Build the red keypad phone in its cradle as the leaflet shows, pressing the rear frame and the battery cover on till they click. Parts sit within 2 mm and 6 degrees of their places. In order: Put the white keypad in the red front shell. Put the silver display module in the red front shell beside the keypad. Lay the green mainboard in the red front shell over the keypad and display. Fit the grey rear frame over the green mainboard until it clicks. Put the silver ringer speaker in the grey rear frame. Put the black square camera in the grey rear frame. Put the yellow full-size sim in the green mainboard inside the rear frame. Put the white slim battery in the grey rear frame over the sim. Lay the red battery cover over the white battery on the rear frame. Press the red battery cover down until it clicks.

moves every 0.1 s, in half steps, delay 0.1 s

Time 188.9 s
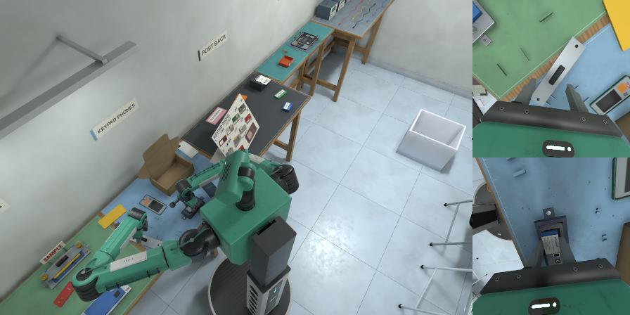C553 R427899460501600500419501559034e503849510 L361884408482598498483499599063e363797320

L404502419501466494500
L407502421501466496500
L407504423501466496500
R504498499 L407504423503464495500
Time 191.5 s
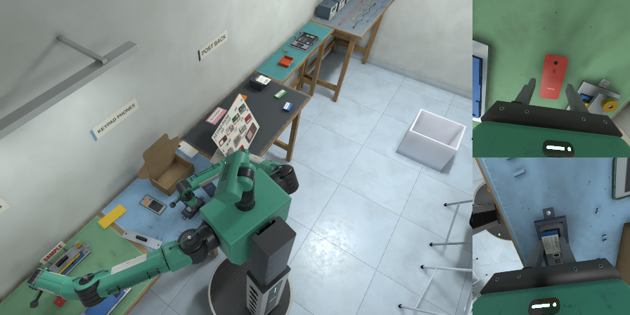C553 R427899460501600500419501559034e504849510 L279899346500600500409500542063e361802324

L504496499
hold
hold
R501504504500498500500
R502510508
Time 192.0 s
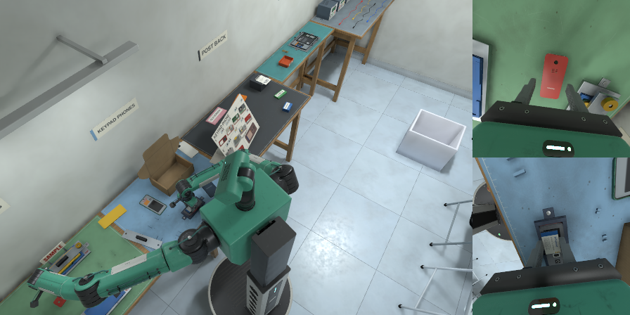C553 R427899460501600500419501559034e504849510 L279899347500600500409500542063e361802323

R502512508
R503512504
R502508502
R502506500
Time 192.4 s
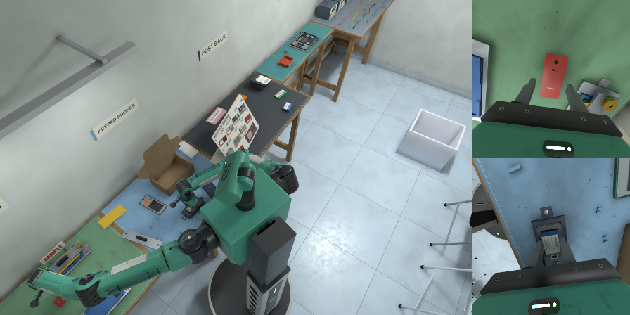C553 R427902461501600500419501558034e504850510 L279899347500600500409500542063e361802323

hold
hold
hold
R504498499
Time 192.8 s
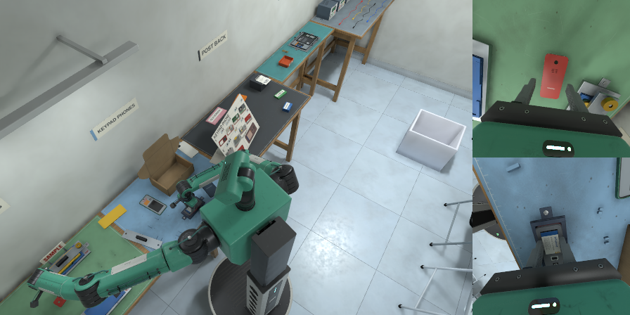C553 R427902461501600500419501558034e504850510 L279899346500600500409500542063e361802323

hold
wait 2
R502498500500498500508
hold
hold
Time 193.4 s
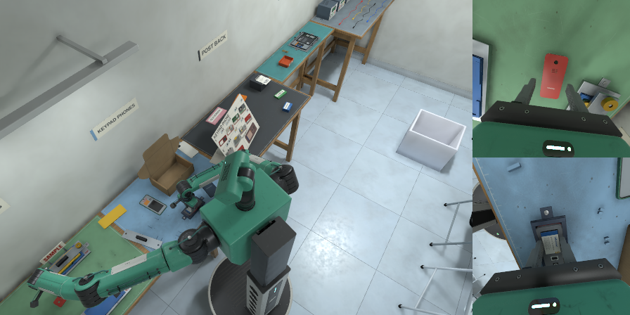C553 R427902461501600500418501558042e504850510 L279899347500600500409500542063e361802323

hold
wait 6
R504482501
R511466502
R532454506
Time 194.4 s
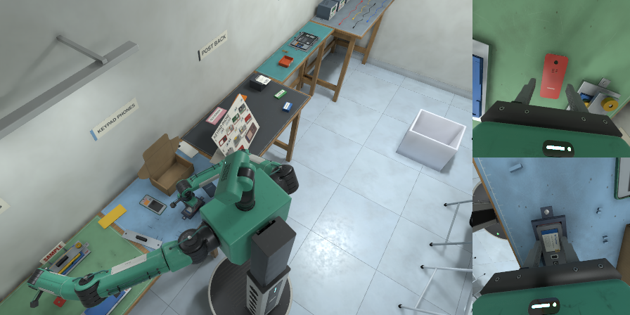C553 R427899462501600500418501558042e504848511 L279899346500600500409500542063e361802323

R559450511
R589452519
R609460523
R619468523
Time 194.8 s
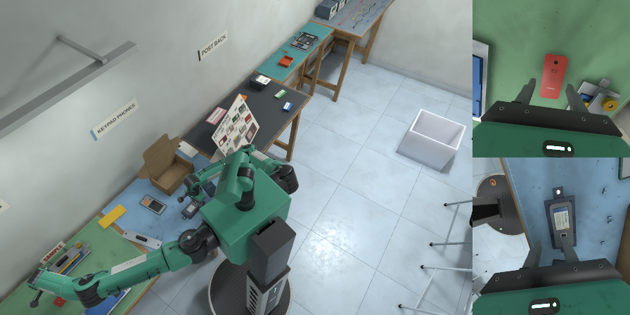C553 R445889465501600500418501558042e517846519 L279899347500600500409500542063e361802323

R616470522500502500500
R610472519
R597476517
R580482515
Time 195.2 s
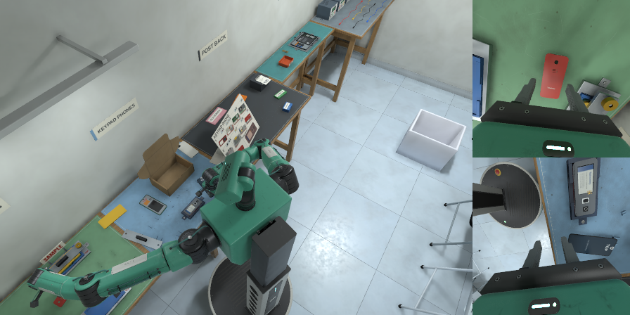C553 R467883469500600500419500558042e537844527 L280899346500600500409500542063e361802324

R564486512
R544488508
R527492505
R515496503
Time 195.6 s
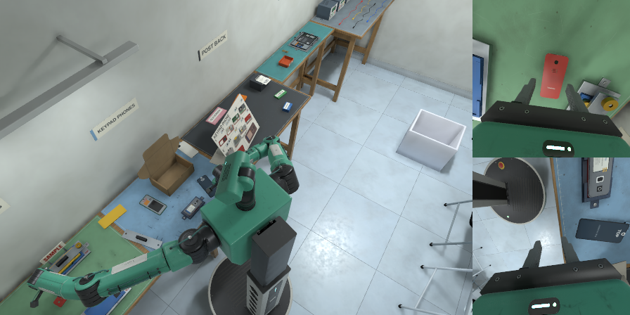C553 R477881471501600500419501558042e546842529 L280899346500600500409500542063e361802324

hold
R502500500
hold
L502498500
L500510502
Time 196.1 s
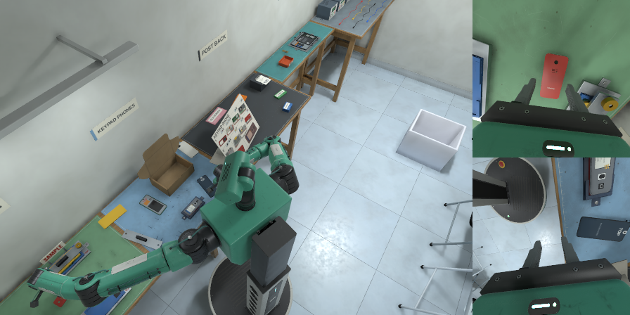C553 R478881471501600500419501558042e547842529 L279899346500600500409500542063e361803324

L499524504500498500500
L499532504
L498530502
L502522500
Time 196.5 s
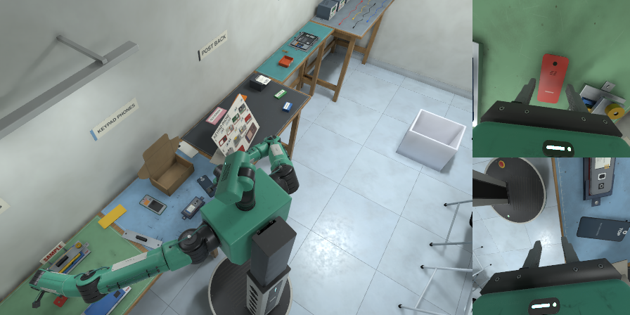C553 R477881471501600500419501558042e547842529 L278905347500600500409500541063e360806329

L504514497
hold
hold
hold
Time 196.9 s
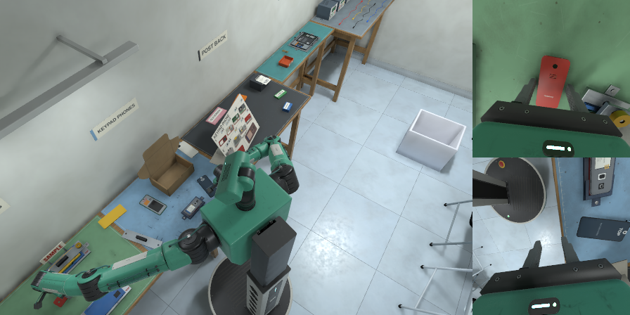C553 R478881471501600500419501558042e547842529 L279907347500600500409500541063e359808330

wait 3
L502494502
hold
L504496499500500500487
hold
L504496499
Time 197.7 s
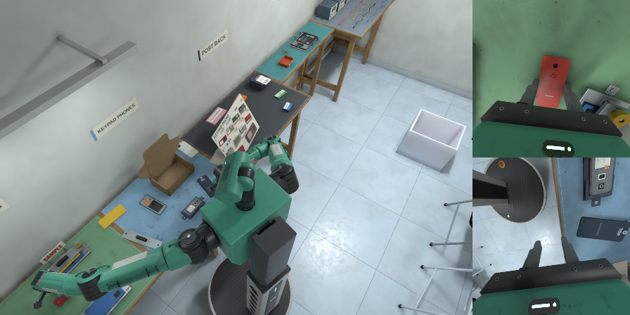C553 R478881471501600500419501558042e547842529 L279907347500600500409500541051e359807330

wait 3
L504494499
L504480501
L507464503500504500500
L520444510500514500500
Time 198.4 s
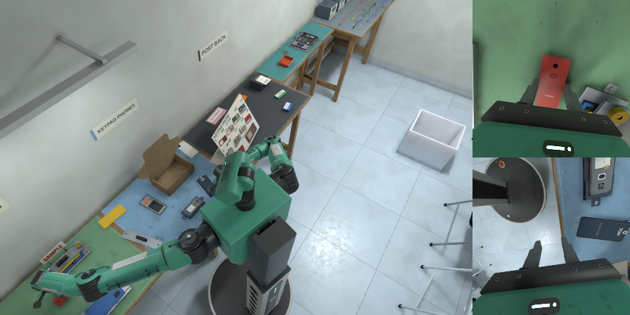C553 R477881471501600500419501558042e547842529 L279904348500600500409500542051e360805327

L539432521500526500500
L563434540500544500500
L583446557500560500500
L595460569502568500500
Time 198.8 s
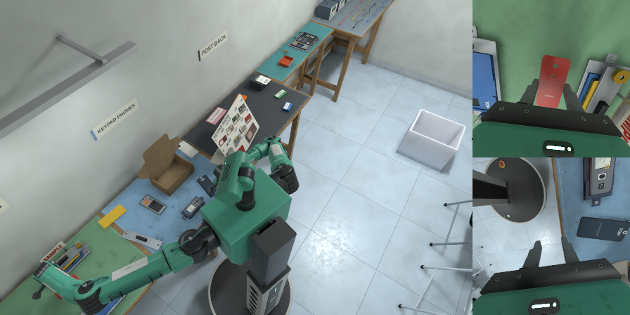C553 R478881471501600500419501558042e547842529 L291891356500600500427500568051e366799313

L598472572502570500500
L599478576500570500500
L599482578500570498500
L597486577500568498500
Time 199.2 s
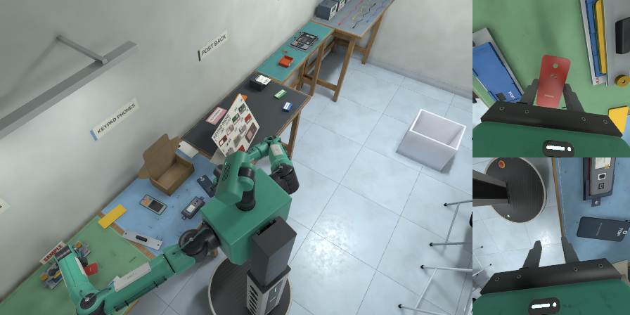C553 R478881471501600500419501558042e547842529 L309886370499600500464499593051e370798306

L597490579500568498500
L600492580500566498500
L600494580500566498500
Re498498500 L598494581502564500500e480494533
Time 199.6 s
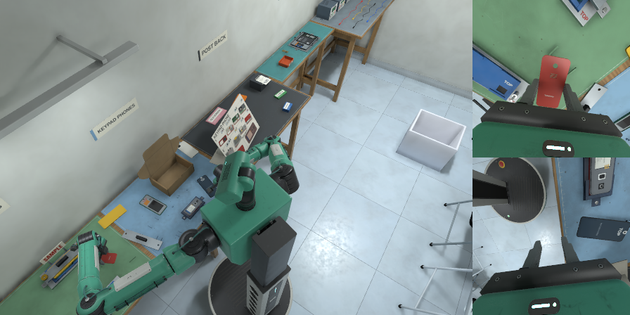C553 R478881471501600500419501558042e547842529 L333884388500600500520500598051e369798308

L597494579502562500500e475492540
L596494581500562500500e471492551
L597498577500560498500e467496560
L598498581500560498500e465494572
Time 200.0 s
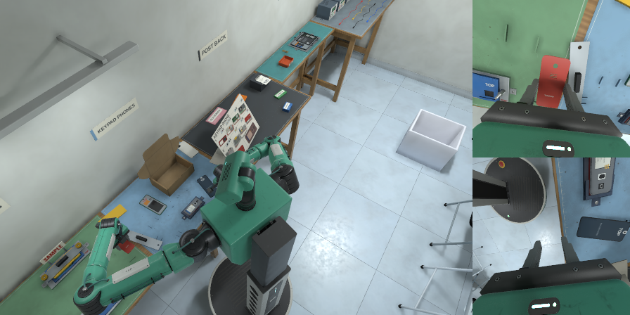C553 R478881471501600500419501558042e546842529 L353884405500600500562500578051e364797318

L596500581500558500500e465494582
L598502581500558500500e465492591
L597502579500558500500
L595502579500558500500
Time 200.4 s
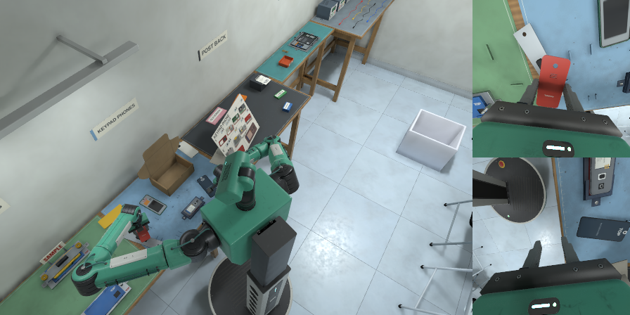C553 R477881471501600500419501558042e546842529 L374885422499600500590501544051e357795337

L598504581502558500500
L599506578502554500500e485498621
L599508578500554500500
L597508579500554500500
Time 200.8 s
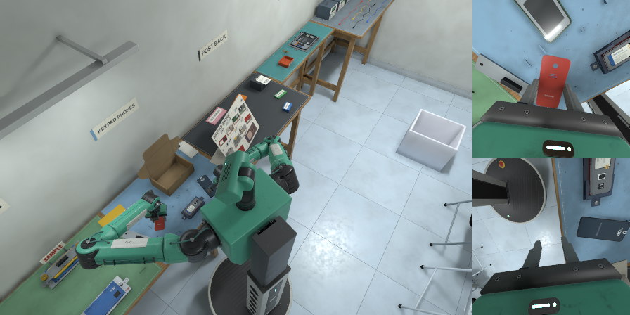C553 R478881471501600500419501558042e546842529 L395886439499600500600501504051e353796363

L597512577500554500500
L596516575500552500500e519512629
L596518573500550498500e532514630
L589522566500546500500e535520613
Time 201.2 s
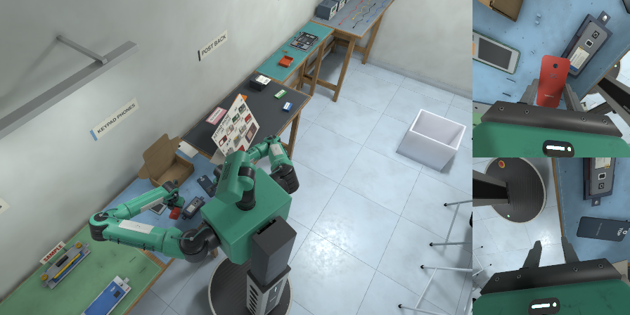C553 R478881471501600500419501558042e546842529 L415890455500600500594500465051e358798392

L576524556502540500500e538520597
R502498498 L559528541502530500500
L542528528500520500500
L525526513500512500500
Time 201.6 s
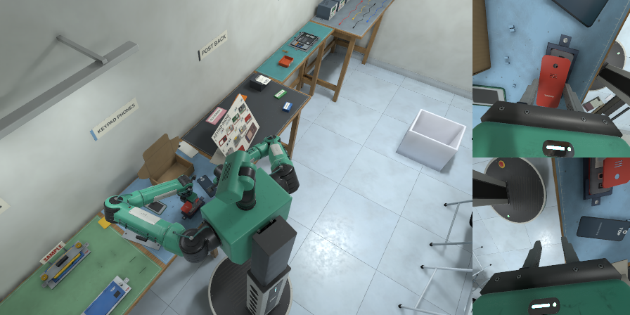C553 R478881471501600500419501558042e546842529 L429896465499600500583500444051e365803409

L509520504
L502510500
hold
hold
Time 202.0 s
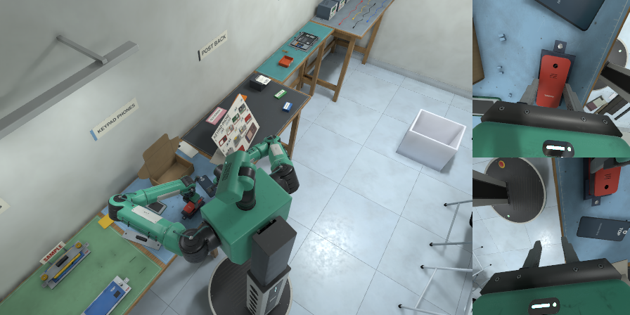C553 R478881471501600500419501558042e546842529 L430899466500600500581500442051e366805410

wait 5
L500500498
hold
L499500496
L499500496
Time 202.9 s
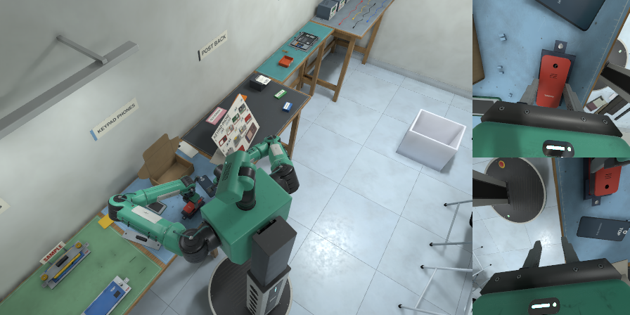C553 R478881471501600500419501558042e546842529 L430899466500600500581500442051e366805410

hold
hold
L503504493
L504508489
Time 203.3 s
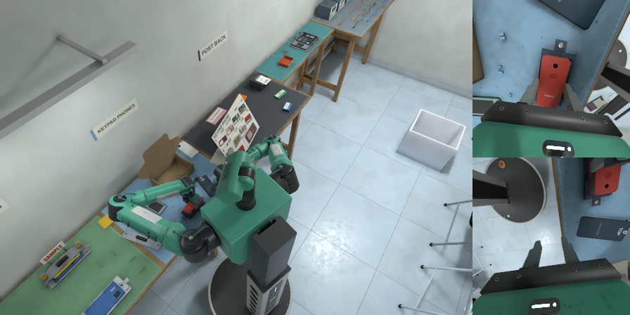C553 R478881471501600500419501558042e546842529 L429900465500600500581500442051e366805410

L504510489
L501512494
L502510498
L502506500
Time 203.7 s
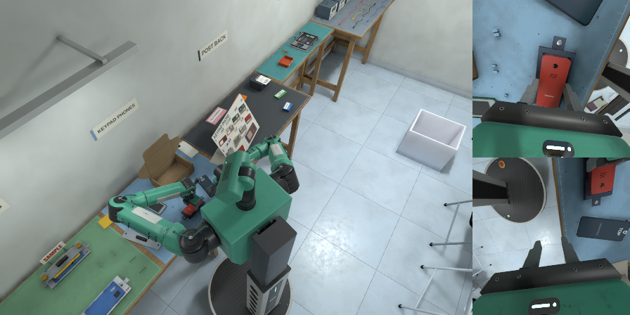C553 R478881471501600500419501558042e546842529 L430902464500600500581501442052e366807409

hold
hold
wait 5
L500502498502500500507
hold
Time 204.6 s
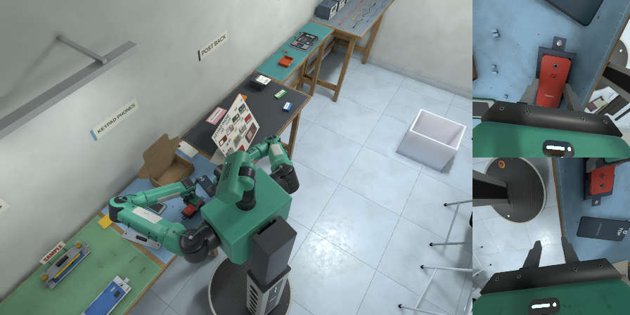C553 R478881471501600500419501558042e546842529 L430902464500600501581501442057e366807409

L502500498
hold
L502494498
L502490498
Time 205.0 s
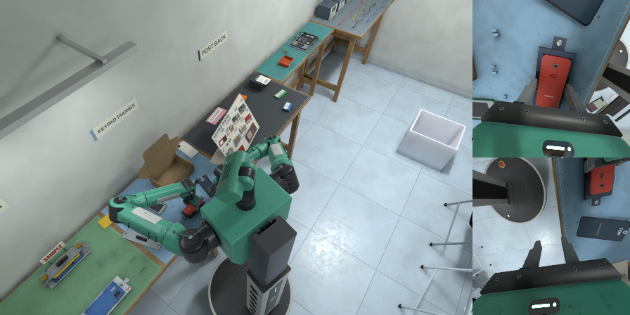C553 R478881471501600500419501558042e546842529 L430902464500600501581501442058e366807409

L500488498
L500488498
hold
L502496500
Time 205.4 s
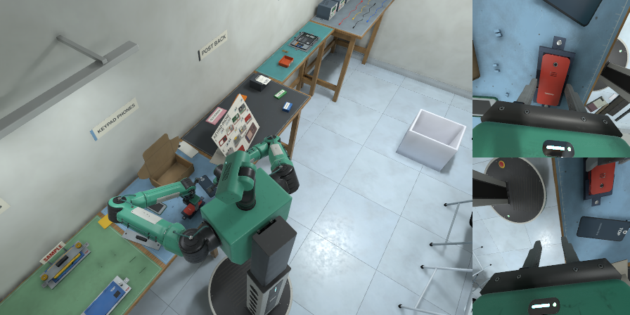C553 R478881471501600500419501558042e546842529 L430901464500600501581501442058e365806409

hold
hold
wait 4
L502498498500500500467
hold
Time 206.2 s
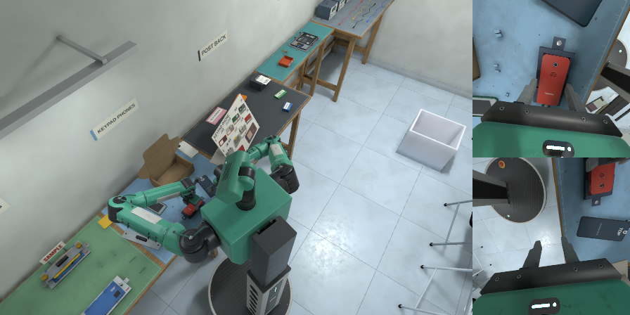C553 R478881471501600500419501558042e546842529 L430900464500600501581501442057e365806409

hold
hold
L500500498
L502504500
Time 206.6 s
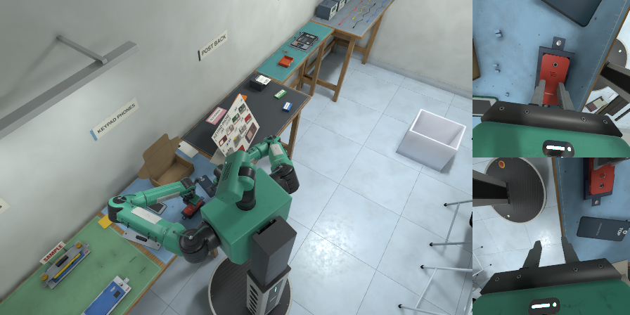C553 R478881471501600500419501558042e546842529 L430900464500600501581501442025e365806409

hold
hold
hold
L502502498
L502508498
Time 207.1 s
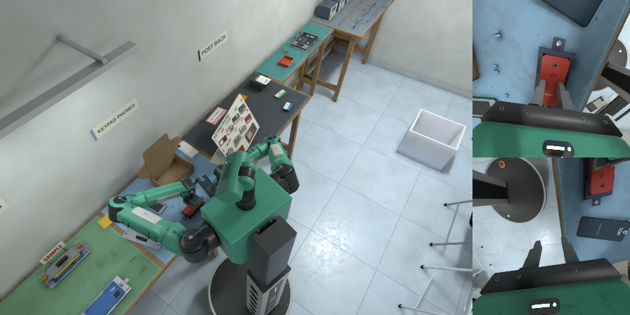C553 R478881471501600500419501558042e546842529 L430901464500600501581501442025e366807409

L502512500
L502518500
L502522498
L500526500
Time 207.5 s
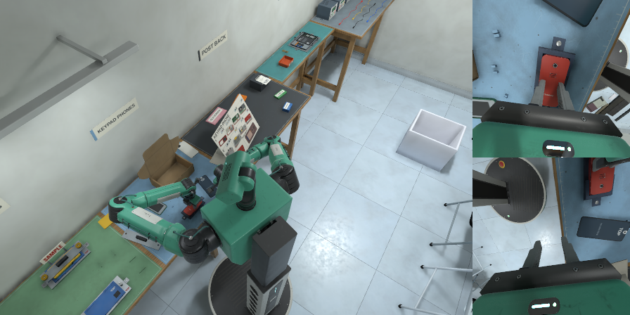C553 R478881471501600500419501558042e546842529 L430902464500600501581501442025e366807409

L500530500
L500534498
hold
hold
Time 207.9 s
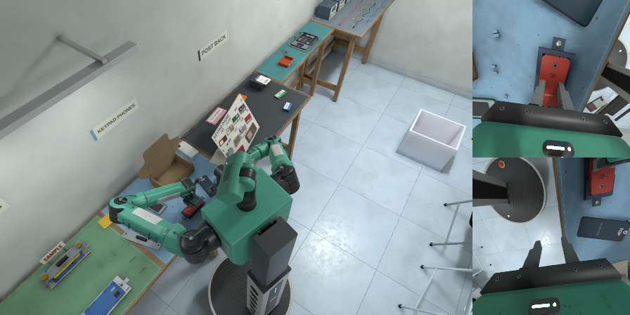C553 R478881470501600500419501558042e546842529 L430902464500600501581500442025e366808409

L500506500500500500534
L502508500
L502498500
L509484492
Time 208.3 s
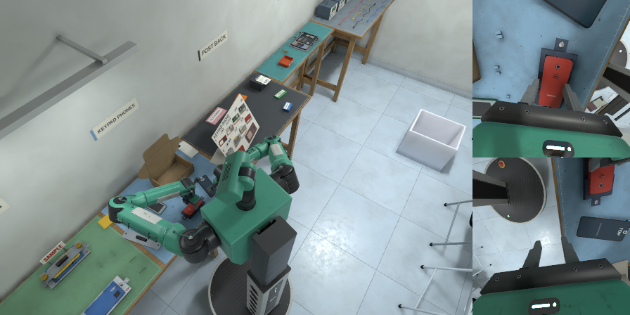C553 R477881471501600499419501558042e546842529 L430902465501600500581499442059e366807409

L505474495
L502478498
L500490498
hold
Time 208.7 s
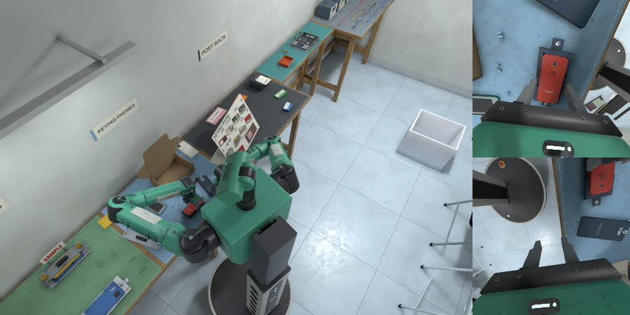C553 R478881471501600500419501558042e546842529 L430898464500600500581500442059e365805408

hold
hold
hold
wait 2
L505484497500500500520
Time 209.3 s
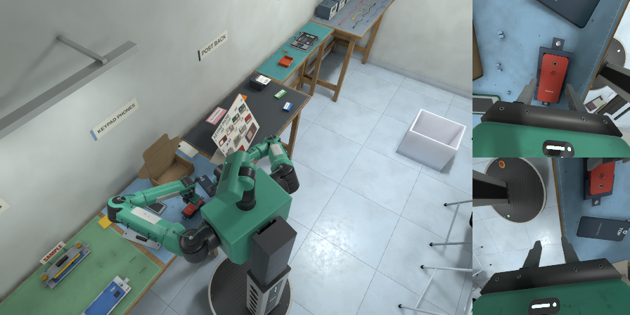C553 R478881471501600500419501558042e546842529 L430898464500600500581500442059e365805408

L511466492
L522444479
L534430465e495462495
L539422460e498454498
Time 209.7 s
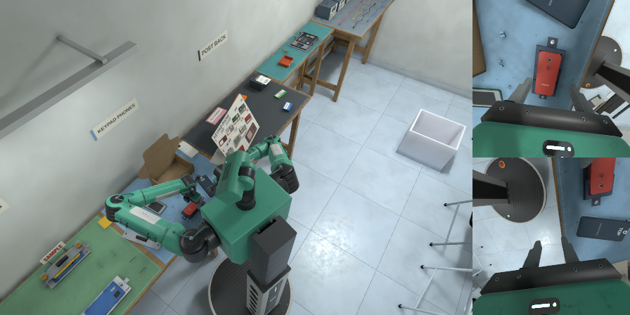C553 R478881471501600499419501558042e546842529 L434887460500600501581500442079e364800407

L539424460e500456498
L535436469500500500500
L528450476
L520462486
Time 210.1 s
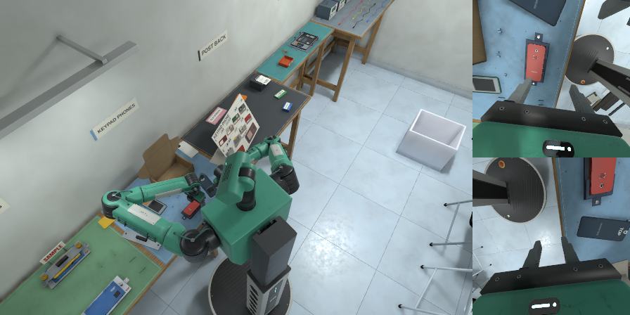C553 R478881471501600500419501558042e546842529 L441873454500600501581501442079e365791408

L514478489500500500500
hold
hold
hold
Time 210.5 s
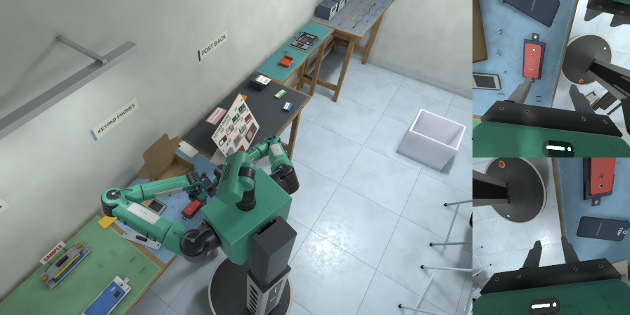C553 R478881471501600500419501558042e546842529 L443870452500600501581501442079e365790408

hold
hold
hold
hold
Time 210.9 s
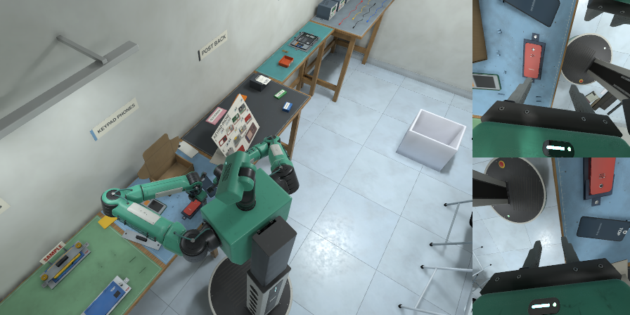C553 R478881471501600500419501558042e546843529 L443871452500600501581500442079e365790408

hold
hold
hold
hold
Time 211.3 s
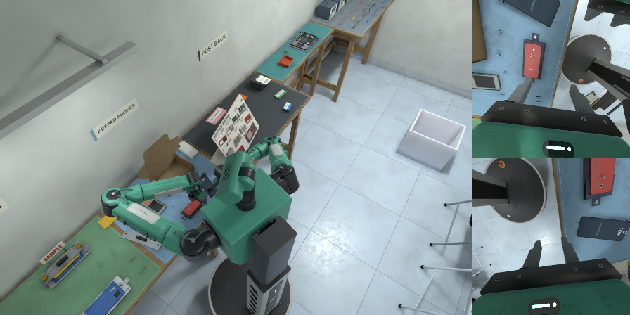C553 R478881471501600500419501558042e546843529 L443871452500600501581500442079e365790408

done
